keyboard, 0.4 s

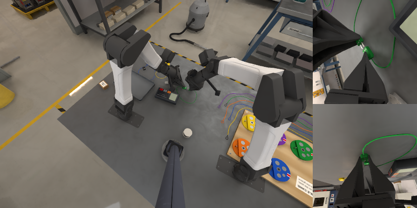R 210 610 430, -45 87 21, -38 3 -93, 15. L 164 610 449, 80 60 -4, -60 80 2, 0. Camera 626, 0 88 47, 100 0 0

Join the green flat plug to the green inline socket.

R> a3 f1 w1 x10
